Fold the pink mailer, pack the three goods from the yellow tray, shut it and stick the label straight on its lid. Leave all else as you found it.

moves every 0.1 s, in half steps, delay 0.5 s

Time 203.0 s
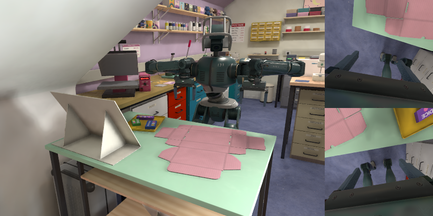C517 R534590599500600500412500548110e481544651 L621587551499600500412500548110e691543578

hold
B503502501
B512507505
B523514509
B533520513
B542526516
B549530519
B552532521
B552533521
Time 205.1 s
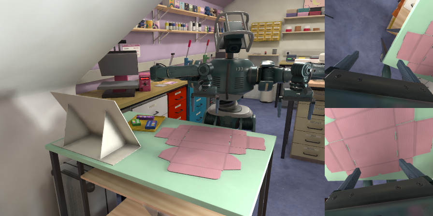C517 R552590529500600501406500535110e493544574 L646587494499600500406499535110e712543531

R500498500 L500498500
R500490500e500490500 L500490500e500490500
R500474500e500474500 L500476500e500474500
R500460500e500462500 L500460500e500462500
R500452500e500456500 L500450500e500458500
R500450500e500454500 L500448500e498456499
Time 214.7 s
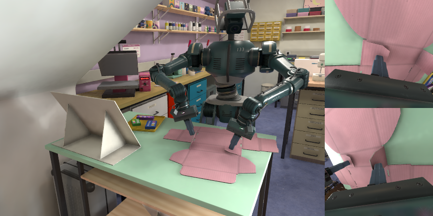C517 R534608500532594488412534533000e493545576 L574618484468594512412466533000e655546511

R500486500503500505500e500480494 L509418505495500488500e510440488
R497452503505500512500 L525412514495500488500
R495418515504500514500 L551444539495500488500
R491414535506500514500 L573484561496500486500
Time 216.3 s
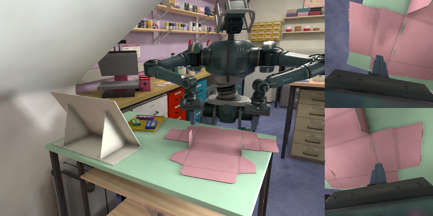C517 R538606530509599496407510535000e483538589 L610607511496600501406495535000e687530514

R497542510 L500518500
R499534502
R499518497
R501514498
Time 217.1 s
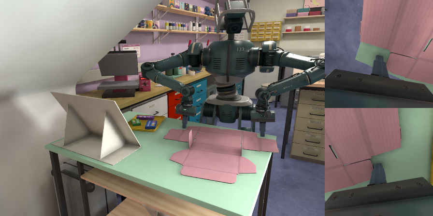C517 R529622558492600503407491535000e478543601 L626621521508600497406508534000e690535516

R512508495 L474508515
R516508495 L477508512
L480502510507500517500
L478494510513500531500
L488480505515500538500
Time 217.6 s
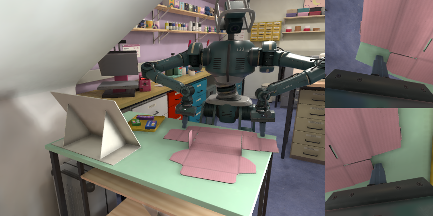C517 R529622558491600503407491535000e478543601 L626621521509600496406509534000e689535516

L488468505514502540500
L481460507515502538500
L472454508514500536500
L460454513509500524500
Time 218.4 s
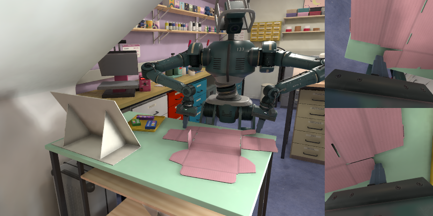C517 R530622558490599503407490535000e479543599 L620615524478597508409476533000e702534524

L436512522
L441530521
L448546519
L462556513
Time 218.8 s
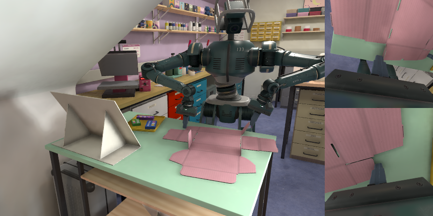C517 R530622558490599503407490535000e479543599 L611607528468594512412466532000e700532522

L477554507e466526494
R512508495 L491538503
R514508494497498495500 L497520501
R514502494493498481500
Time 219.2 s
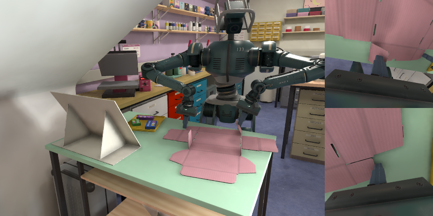C517 R530622558490599503407490535000e479543599 L597609532468594512412466532000e686536515

R516494495488500467500
R517482493486500460500 L497518501
R521468492484498459500
R529458488484498459500
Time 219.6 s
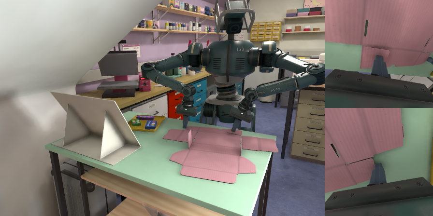C517 R530622558490599503407490535000e479543599 L592618534468594512412466532000e679541513

R538452485486498460500
R552454481490500474500e496484505
R562464478495500488500e501494471 L497518501
R560478475
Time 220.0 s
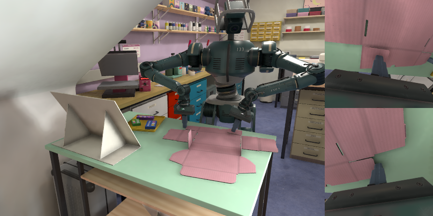C517 R531620558507600497407508535000e475541609 L592618534468594512412466532000e679542513

R556486476
R558498475
R563512474
R560530475
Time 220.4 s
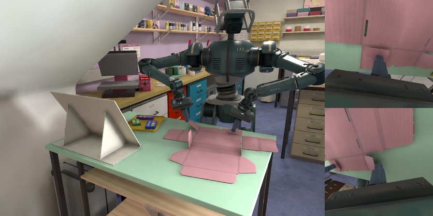C517 R536610556530595488411532533000e473537617 L592618534468594511412466532000e679542513

R553544479
R536552484
R523550488 L498516499501498498500
R508536494 L498504499503484497500
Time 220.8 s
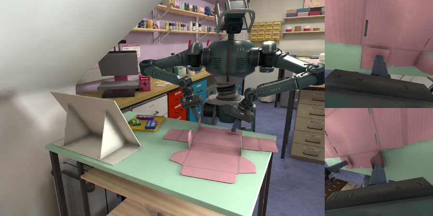C517 R550608551532594488412534533000e476540605 L592618534468594512412466532000e679542513

L498490499506470494500
R501486498501500503500 L498472499506464494500
R499454502502500507500e499470485 L501456498504462493500
R498420508502500507500 L501450498504462493500
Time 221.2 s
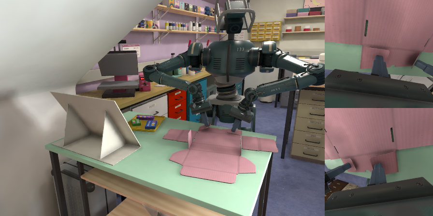C517 R561616547532594488412534533000e482547594 L592618534468594512412466532000e679542513

R497412522504500508500 L501452498506464494500
R502448553504500508500 L494458492506464494500
R506494582504500508500 L488464486507464492540e482480492
R490536579504500508500 L479478479507464492540e471484491
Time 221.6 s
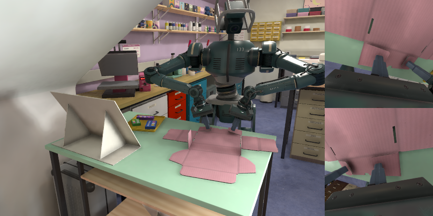C517 R562618546531594488412533533000e483549592 L591615535470595509406469515000e678542513

R473560559504500508500 L472494470504464493540
R467560531504500508500 L469508465504464493540
R471546512502498507500 L469514467507464492540
R482526503 L470516468507464492540
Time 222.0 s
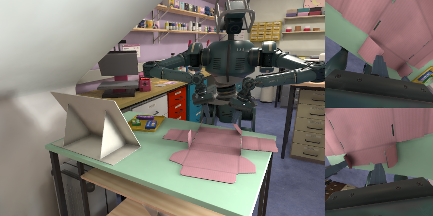C517 R562603552526596490410527534000e482540591 L591605534473596505405474487000e678538512

R495510503501500503500 L470516468504462493540
R500500500 L470516468504464493540
L472516468504464493539
L477522467504464493500e466508500
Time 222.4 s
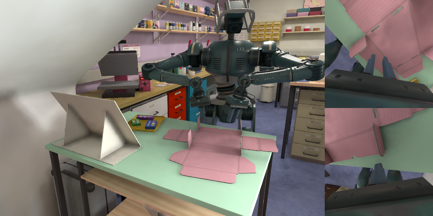C517 R558613565520598493409521535000e479544599 L586603528477597502411480460026e671536510

L482530469504464493500e470510501
L491536476506464494500e478516503
L500540481506464494500
L504534487504464493500
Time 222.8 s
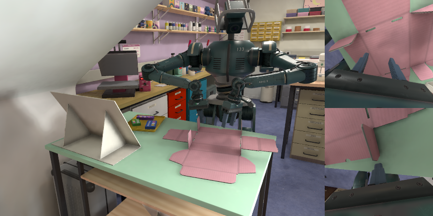C517 R556616566518598493408519534000e479545600 L580606521482598502423487438058e662539510

L505528491504466493500
L504524495503480497500
L503524499501494498500
L500522500
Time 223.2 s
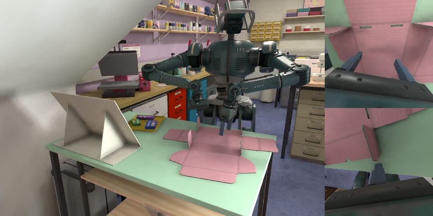C517 R556616565518598494408519534000e479545599 L575611515487599502442494419092e656542510

L499524502500500500500
L499526502
hold
hold
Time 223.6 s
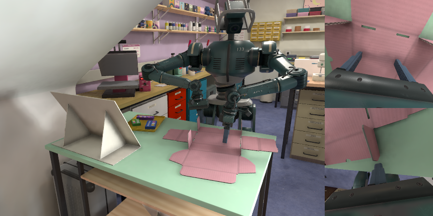C517 R556616565518598494408519534000e479545599 L576619512492600503465500406092e654546511

hold
hold
R497500497
hold
hold
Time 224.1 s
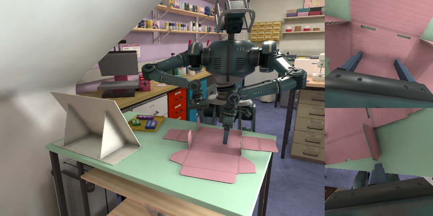C517 R556616566518598493408519534000e479545599 L576620512492600502466500406092e653546511

R499502497
hold
R499502496
R492500491
R484496484
R485486481
R490474480
R489458475500498500500
R486448464
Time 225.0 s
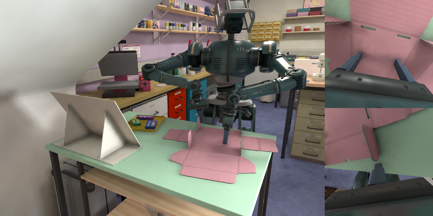C517 R555616566518598493408519534000e479545599 L576620512492600502466500406092e653546511

R482450446
R474460429 L501526503
R468480414e509480471
R466502409e509490471
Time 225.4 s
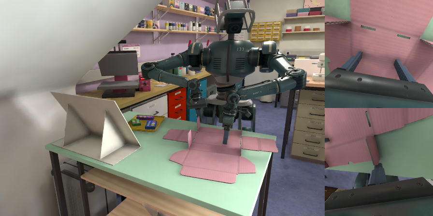C517 R553613562518598493408519534000e478542600 L576620512492600502466500406092e653546511

R466526416e514506471
R472542430e515516471
R482540457
R492528481
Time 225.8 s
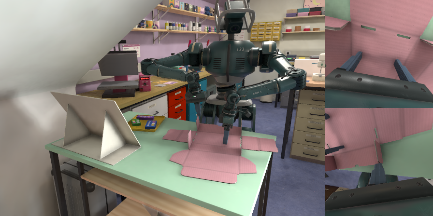C517 R550603555518598494408519533000e478537597 L576620512492600502466499406092e653547511

R495516494
R495510496
R495484496
R493454489
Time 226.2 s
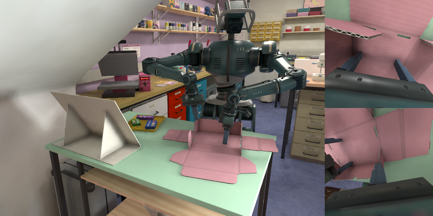C517 R543603535518598493408519533000e481536591 L576620512492600502466499406092e653547511

R484450457
R472466424
R466486403
R463498398
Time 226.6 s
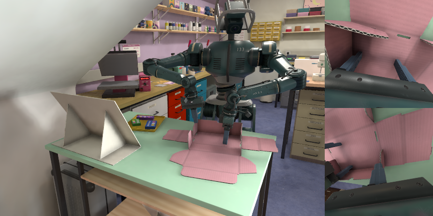C517 R543605533518598494408519533000e482537590 L576620512492600502466499406092e653547511

R460504395
R460506395
R460510395
R462518402
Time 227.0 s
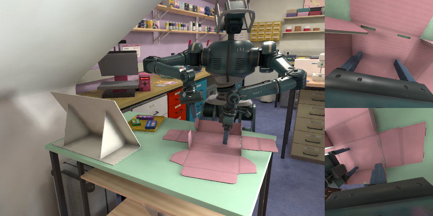C517 R540596527518598493408519533000e483533586 L576620512492600502466499406092e653547511

R474552431
R484586464
R490592486
R495574496
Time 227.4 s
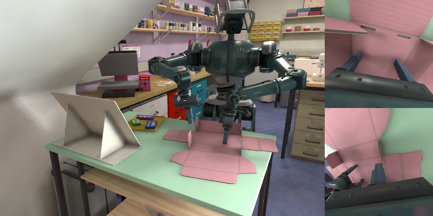C517 R531596502518598494408519533000e492534574 L576620512492600502466499406092e653547511

R498542499
hold
R498504499
hold
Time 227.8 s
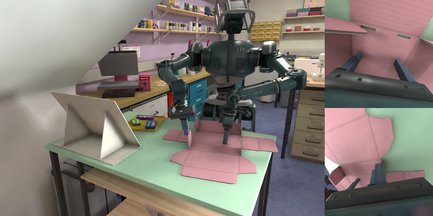C517 R525606488518598494408519533000e505539564 L576620512492600502466499406092e653547511

R501504498
R506504495
R513504494500498500500
R510492501
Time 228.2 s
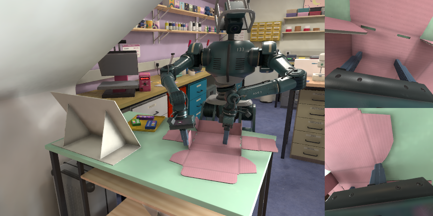C517 R525615488518598494408519533000e507544563 L576620512492600502466499406092e653547511

R507476511498498499500
R506458521491500503500e448468532
R511450533483502507500
R518454554479502508500
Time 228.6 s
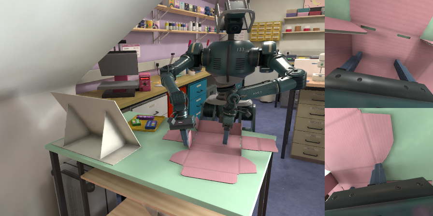C517 R525616487518598494408519533000e507544563 L576620512492600502466499406092e653547511

R524464569477502507500
R529484581474502509500
R531504587474502509500
R532526586479502506500
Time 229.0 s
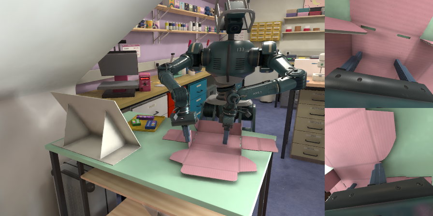C517 R527610489516598490407519532000e502541566 L576620512492600502466500406092e653547511

R525544573486502504500
R513540544
R503526516
hold
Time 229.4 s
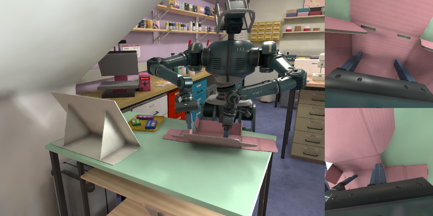C517 R532601502509595469406518530000e487534581 L576620512492600502466500406092e653547511

hold
hold
R498514499 L503508503503500503460
R497516501 L504490508504500508460
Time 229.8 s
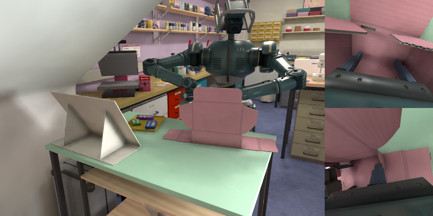C517 R537604516505590457406519528000e481537591 L576620512492600502466499406092e653547511

R497516501 L506468513508500519460e543490497
R498512499500502500500 L506452514512500529460e568486498
L516464524512500533460
L523480534512500533462
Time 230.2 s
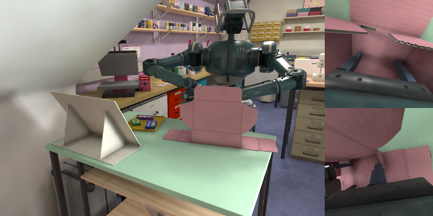C517 R537604518505590458406519528000e481537591 L576620512492600502466499406092e653547511

L527492542511500531500
L528498545511500531500
L525504540513500531500
L521506532513498531500
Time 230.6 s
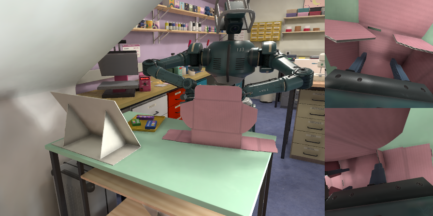C517 R537605518505590457406519528000e481537591 L577614514479597508466500406063e662545511

L511514518508498519500
L503524503
L495522488
L491514476
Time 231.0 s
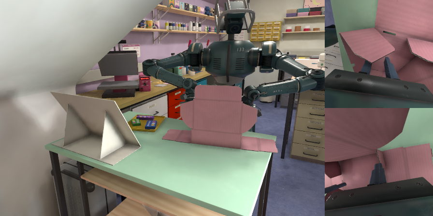C517 R537605518505590457406519529000e481537591 L582611523456588516466500406027e681549516

L487518462
L485524453500502500512e476502490
L486528451
L485528455500502500520
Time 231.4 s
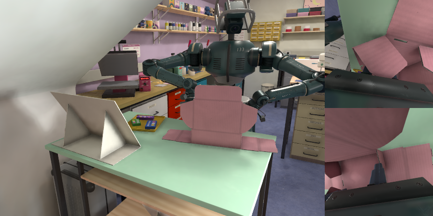C517 R537605518505590457406519529000e481538591 L585613527443580520467500406025e690552521

L489530463
L490528472
L493524483
R496506501504500501500 L497520491
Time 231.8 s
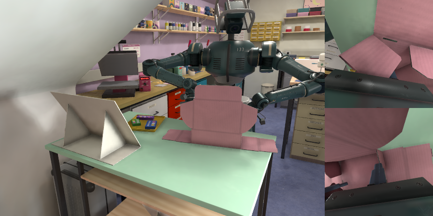C517 R537605518505590457406519529000e481537591 L583614520443580520467500406025e686552519

R487486508511502506500 L499518496
R473468519518502510540
R447472527520502510540
R425492537522504511540
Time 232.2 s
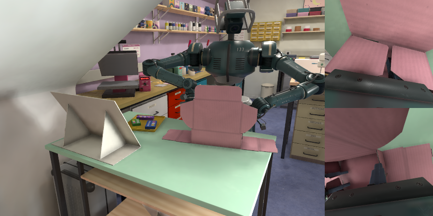C517 R537605518505590457406519529000e481537591 L580618511444581521466501406045e681554518

R417508543522504511540
R417516543519502512540
R417520543519502512540
R417520543522502511540
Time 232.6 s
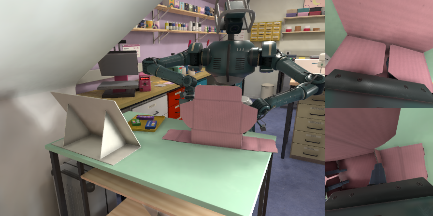C517 R535602520501593463406513530000e481534591 L579618510444580520466500406045e681554518

R415518542521502513540
R418520541519504512536
R421528538519504512500
R430540534522502511500e499498504
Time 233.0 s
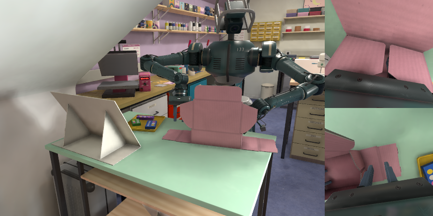C517 R520601528493597476406502533032e477531599 L579618510444580520466500406045e681554518

R458548520521502513500e508508475
R486550504519502512500e514520456
R499544497512502508500e510516468
R501532498
